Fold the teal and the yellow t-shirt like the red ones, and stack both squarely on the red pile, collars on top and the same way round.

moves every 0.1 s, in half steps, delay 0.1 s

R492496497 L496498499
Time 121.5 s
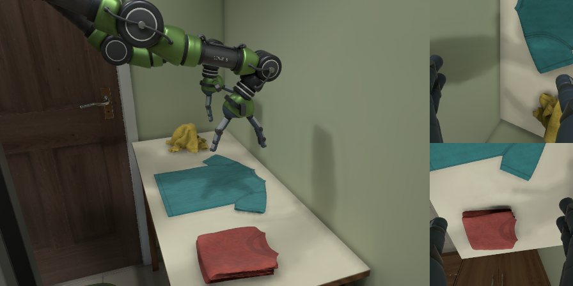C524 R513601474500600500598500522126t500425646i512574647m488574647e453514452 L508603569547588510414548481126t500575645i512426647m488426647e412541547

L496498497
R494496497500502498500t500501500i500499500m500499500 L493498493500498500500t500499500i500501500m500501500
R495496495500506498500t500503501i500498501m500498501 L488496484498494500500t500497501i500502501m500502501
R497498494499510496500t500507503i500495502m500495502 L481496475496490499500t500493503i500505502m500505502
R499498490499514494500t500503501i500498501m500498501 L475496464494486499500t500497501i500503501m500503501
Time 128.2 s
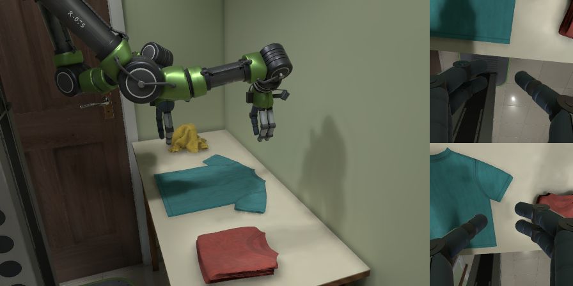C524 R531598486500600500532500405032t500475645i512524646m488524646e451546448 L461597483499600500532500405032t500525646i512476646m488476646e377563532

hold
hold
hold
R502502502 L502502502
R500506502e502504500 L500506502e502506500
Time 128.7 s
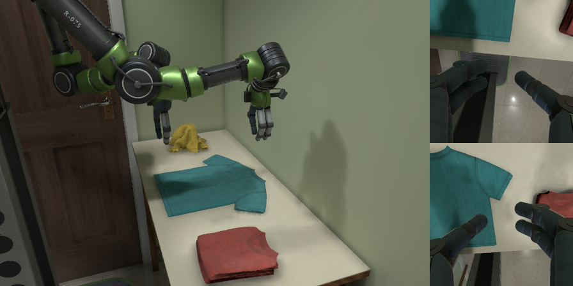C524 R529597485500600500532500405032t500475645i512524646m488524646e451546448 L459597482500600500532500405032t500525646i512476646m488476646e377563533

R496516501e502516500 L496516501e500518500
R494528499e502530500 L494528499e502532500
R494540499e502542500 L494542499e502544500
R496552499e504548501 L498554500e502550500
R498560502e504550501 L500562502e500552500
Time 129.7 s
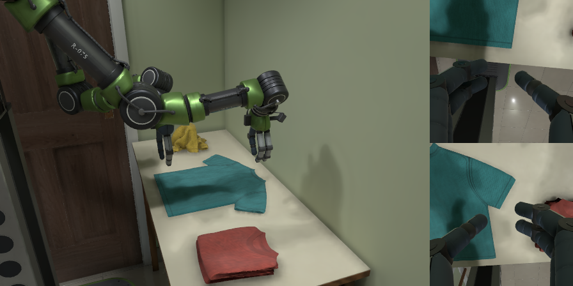C524 R530616485500600500532500405032t500475645i512524646m488524646e451562448 L459616483500600500532500405032t500525646i512476646m488476646e376579533

R498548500e504550501 L498548502e502552498
R498550502e504550501 L498550502e502552498
R498552502e504550501 L500552502e502552500
R498550502e502550500 L498552500e502552498
R498550500e504550501 L498550500e502552498
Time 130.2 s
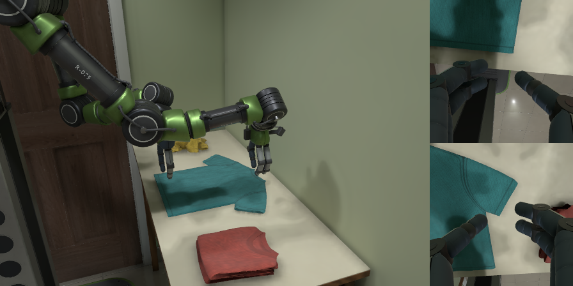C524 R529627485500600500532500405032t500475645i512524646m488524646e451573448 L459627483500600500532500405032t500525646i512476646m488476646e376591533

R498550500e504550501 L498550500e502552498
R498550500e504550501 L498550502e502552500
R498550502e502550500 L498552502e502552500
R498548502e502550500 L498550502e502552500
R498546502e502550500 L498546500e502552498
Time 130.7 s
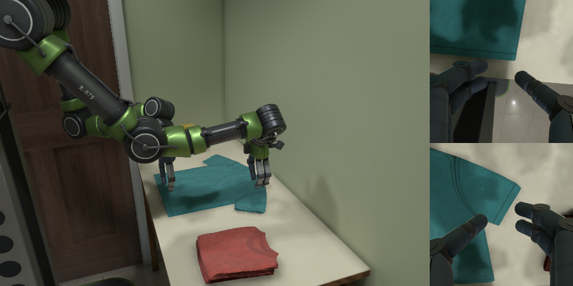C524 R530639485500600500532500405032t500475645i512524646m488524646e451585448 L459639483500600500532500405032t500525646i512476646m488476646e376602533

R496540499e502550500 L498540500e504552499
R496530499e504542501 L498530500e504542499
R498516500e504524501 L498518502e504526499
hold
hold
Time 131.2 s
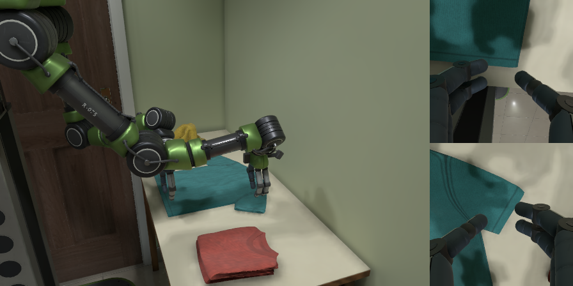C524 R529646485500600500532500405032t500475645i512524646m488524646e451595448 L459646483500600500532500405032t500525646i512476646m488476646e377612533

hold
R498510500 L498510500
R498520500 L500518498t500499500
R500532500 L502530498i500501500m500501500
R500538500 L503538496i500499500m500499500
R502542500 L503542496t500496499i500503500m500503500
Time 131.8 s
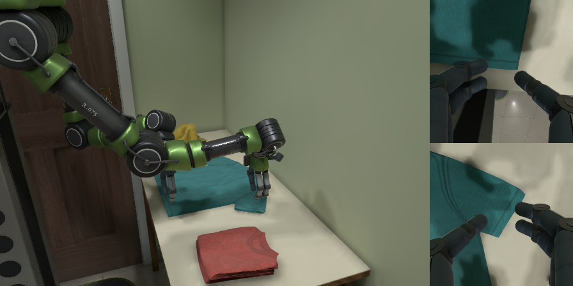C524 R530649485500600500532500405032t500475645i512524646m488524646e451595448 L459649482500600500532500405031t500524645i512476646m488476646e376612533

R502542500 L503544496t500499500i500502500m500502500
R502538500 L502538498t500497500
R500530500 L502530498t500501500
R498518500 L500518500
Lt500502500
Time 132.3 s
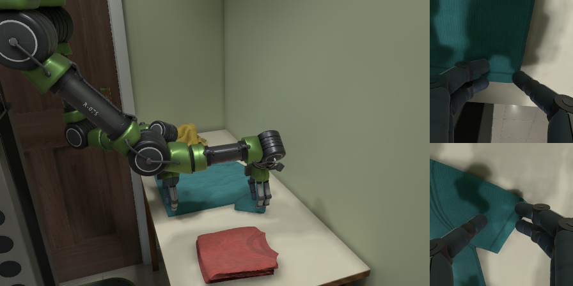C524 R531657485500600500532500405032t500475645i512524646m488524646e452594448 L460657482500600500532500405026t500521645i512478646m488478646e376613533

hold
hold
hold
R498502502 L498502500
R498504502 L498504500
R498506500 L498508500
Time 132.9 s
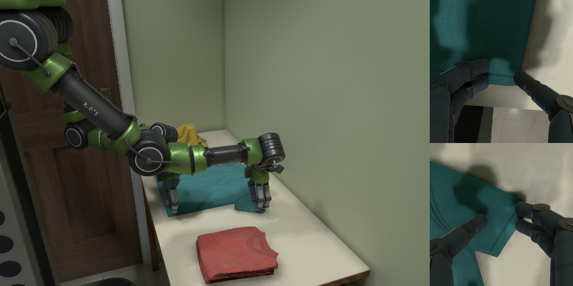C524 R531659485500600500532500405032t500475645i512524646m488524646e452594448 L461659482500600500532500405028t500523645i512478646m488478646e376613533

R498506500 L498508502
R498506500 L498508502
R498506502 L498506502
R498506502 L498506500
R498506500 L498508500
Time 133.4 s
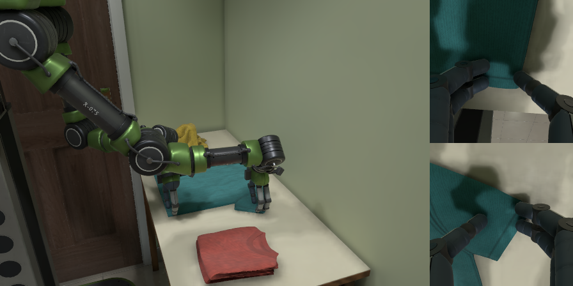C524 R531660485500600500532500405032t500475645i512524646m488524646e452594449 L461660482500600500532500405028t500523645i512478646m488478646e376613533

R496506499
R498506500
Rm500500501 Li500499501m500499501
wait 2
Rt500502500i500499500m500499500 Lt500498500i500501500m500501500
R496506501t500508498i500495499m500495499 L497506504t500493498i500505499m500505499
R495506503t500515495i500489497m500489497 Lt500486495i500511497m500510497
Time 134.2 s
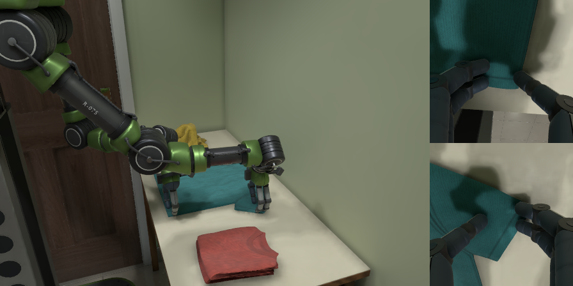C524 R531661485500600500532500405032t500475645i512524646m488524646e453593449 L461661482500600500532500405028t500523645i512478646m488478646e376612533

R495504503t500522491i500483495m500483495 L497504504t500482492i500515495m500515495
R495502505t500519492i500484495m500484495 L497504504t500483493i500514496m500514496
Rt500510497i500490498m500490498 Lt500491497m500509498
R495500505t500502501i500496500m500496500 L495500503t500496500i500505499
R497502504t500499503i500499501m500499501 L495502503t500499501i500503500m500503500
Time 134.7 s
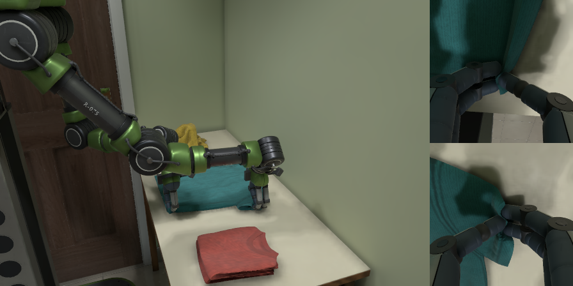C524 R530661486500600500532500405000t500496638i512509642m488509642e452594449 L461661482500600500532500405000t500506639i512491643m488491643e376613533

R497504504t500497503i500500501m500500501 L495504505t500499501i500502500m500502500
R497504504t500496503i500501501m500501502 L497506506t500500502i500501501m500501501
R495506505m500502502 L497506506t500499500i500501500
R495506505t500496502i500502502m500503502 L497506506t500499500
R495506505t500500501i500500501m500500501 L497506506t500497499i500502500m500502500
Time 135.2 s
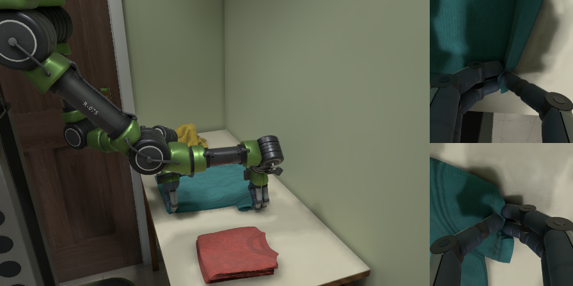C524 R530661486500600500532500405000t500493642i512509644m488509644e452593449 L460661483500600500532500405000t500507642i512492644m488493644e375613533

R495506505t500501500i500499500 L497506506
R495506505t500506498i500495498m500495499 L495506505t500492496i500506498m500505498
R495506505t500508496i500492497m500493498 L495506507t500489495i500507497m500507497
R495504505t500513494i500489496m500489496 Lt500485492i500511495m500511495
R495504505t500512494i500489496 L495506505t500484492i500511495m500511495
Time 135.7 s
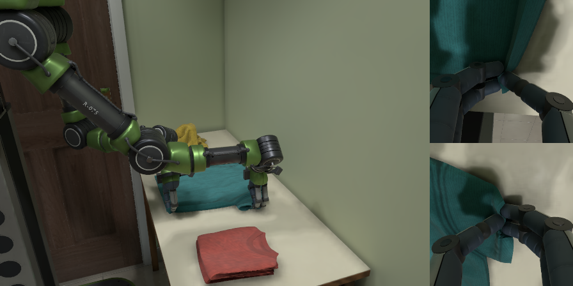C524 R530661487500600500532500405000t500495642i512508644m488507644e452593450 L460661484500600499532499405000t500507642i512494643m488494643e375613534

R495504505t500514492i500487495m500488495 L495506505
R495504505t500515491m500487494 L495506505i500511495m500511495
R495504505i500487494 L495504505t500484492
Ri500487494 L495506505
Rt500515492 Lm500512495
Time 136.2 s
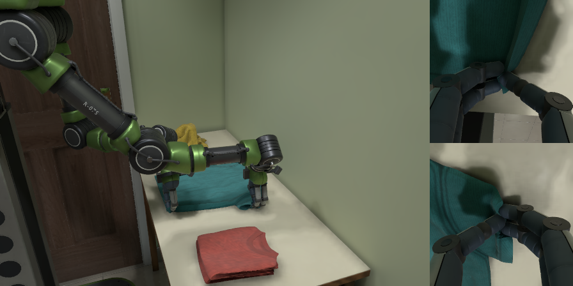C524 R530661488500600500532500405000t500496641i512506644m488506644e452593450 L460661484500600499532499405000t500507642i512494643m488494643e374613534

hold
hold
Li500512495
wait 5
R496502501
R495498503 L496504501500502500500
R493490505498500500500 L495500503498502498500
R493480507496500499500 L495498503496502497500t500483491
R493468509494500499500 L495494505492500497500
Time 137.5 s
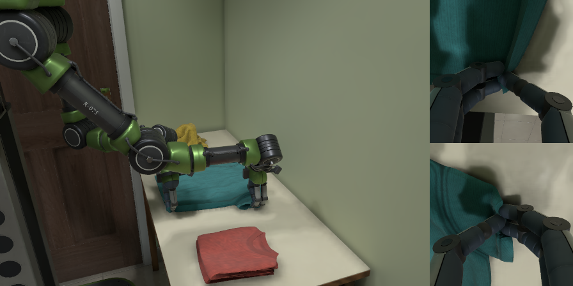C524 R529661489500600500532500405000t500496641i512507644m488506644e452594450 L460661485500600499532499405000t500507642i512495643m488494644e374613534

R494460513494500499500 L495490505490500497500
R491456519492498499500 L497486508488500496500m500513494
R491456525492498497500 L497484508488500496500
R488458529490500497500 L497486508487500494500
R486462530490500497500 L495486507487500494500
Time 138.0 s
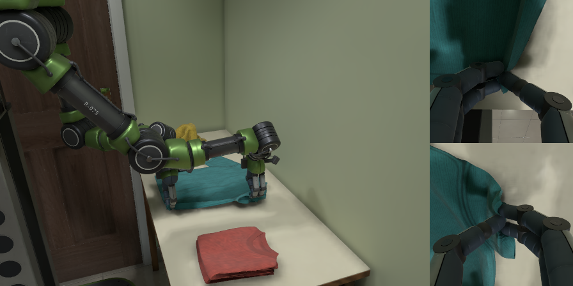C524 R528653492501600495532495406000t500496641i512507644m488506644e450594452 L459659486503600492532492405000t500506642i512494644m488494644e371613536

R485466538488500496500 L495486509483500494500
R484468544486500496500 L494486511483500494500
R481472552482500496500 L494486513481500493500
R478474556483500494500 L494488511481500493500
R478480560483500494500 L494492513479500493500
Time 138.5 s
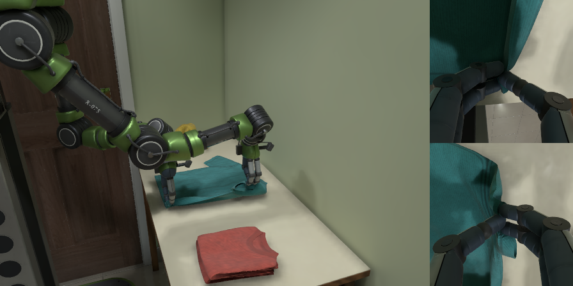C524 R525646500504599486532485406000t500496641i512507644m488506644e449594458 L459656487507598480531479407000t500506642i512494644m488494644e366614538

R478486560483500494500 L494492513479500493500
R480494558481500493500 L492494513479500493500
R480502554481500493500 L494498513479500493500
R480508554479500493500 L494500513479500493500
R481514552479500491500 L494502513477500493500
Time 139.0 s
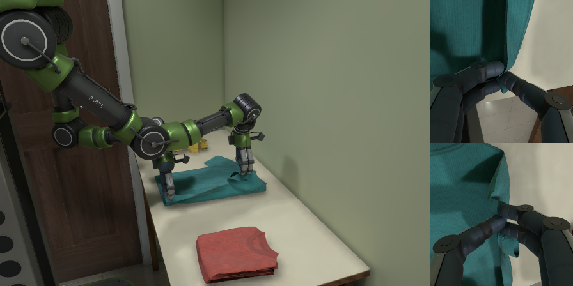C524 R521644512509595472531470410000t500496641i512507644m488506644e448591467 L458655490512593465529463412000t500506642i512494644m488494644e361614540

R481518550479500491500i500486494 L494500513477500491500
R482520546479500491500 L494500513479500491500
R482520542481500493500m500487494 L492502511479500493500
R485522536481500493500 L494504511479500493500
R487524533483500494500 L495506509479500493500
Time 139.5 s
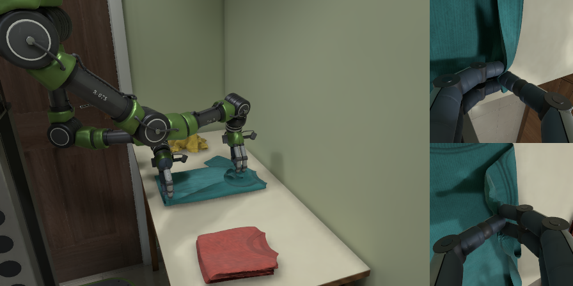C524 R518647523514589457529454416000t500496641i512506644m488506644e448586478 L457655493517585450527447419000t500506642i512494644m488494644e356614540

R488528529485500494500t500516491m500487494 L495508509481500493500
R491528525485500494500 L495508509483500494500
R491526521487500494500 L495510507483500494500
R494522515488498496500 L497508506487500494500
R493518509492498497500 L497508504488500496500
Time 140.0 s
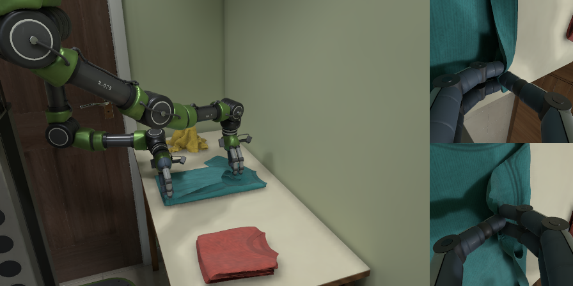C524 R516654529518582445526443422000t500496641i512506644m488506644e450576488 L456656495521576438524434428000t500506642i512494644m488494644e354614540

R494512503494500497500 L498504502492500497500
Re519448525 L498504500
L498500498498500500500
hold
R496498497
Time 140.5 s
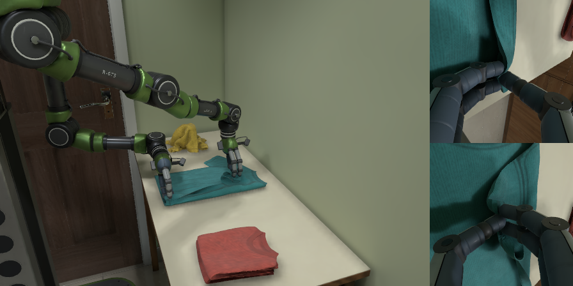C524 R515656530519579442525438425000t500496641i512506644m488506644e454564494 L456657495523571434522430432000t500506642i512494644m488494644e354614539

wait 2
L498500500
Lt500486492i500511495m500511495
Rt500510495i500490496m500491496 Lt500489495i500508497m500508497
Rt500499501i500501500m500501500 Lt500490496i500507498m500507498
Rt500491504i500507502m500507502 Lt500494498i500503499m500504499
Rt500488504i500509502m500510503 L498498498498500500500t500504501i500496501m500496501
R496496497t500487503i500510502m500510502 L498498500t500510503i500490502m500491502
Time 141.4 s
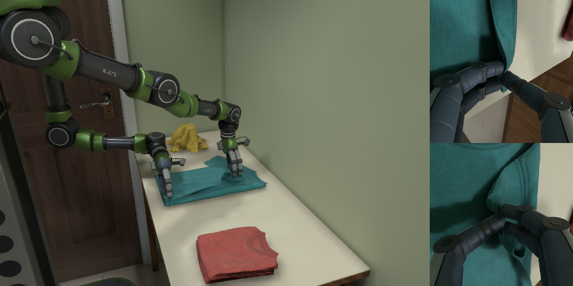C524 R515657531519579442525439425000t500494643i512508645m488507645e454563494 L456657496523571434522430432000t500506643i512494644m488493645e355614539

Rt500493501i500505501m500505501 Lt500510503i500491502
Rt500495500i500505500m500505500 L498498502t500511502i500490501m500490501
R496496497t500497500 L498496502t500506501i500495501m500495501
R496494501502500500500t500497500i500504500m500504500e491524491 L497496504t500505500i500495500m500495500
R493492505506500501500t500497500i500504500m500504500e484544482 L495494505t500504500i500496500m500496500
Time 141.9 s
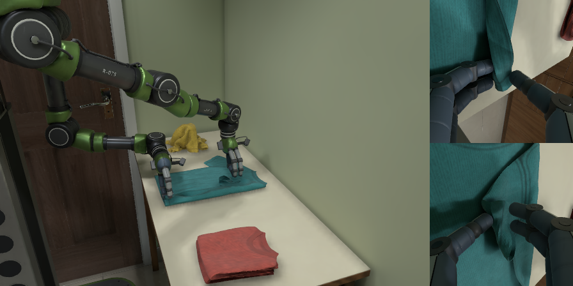C524 R515656531519579442525439425020t500481646i512518647m488518647e454563495 L456657496523571433522429433020t500519646i512482646m488483646e354614539

R489492509508500503500e480548481 L492494511
R486490512510500503500t500497500i500503500m500503500e484536486 L492490515t500503500i500497500m500496500
R486488516510500503500 L491490519
R486486516510500503500 L493486523
R486482516514500504500 L492486525504500503500
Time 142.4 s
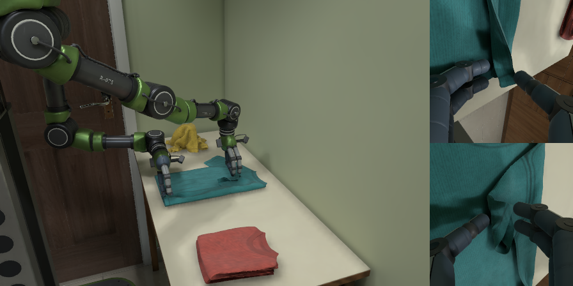C524 R513655534518582446526443422029t500476646i512522647m488522647e450572491 L455656499523570433522429433029t500524646i512478646m488477647e353614539

R484480512516500504500 L494482527510500503500i500499500
R484476510520500505500 L496478530514500504500
R485472506519500507500 L498474532514500504500
R483468506521500507500 L499472536514500504500
R481464505521500507500 L500468540514500504500t500501500i500499500
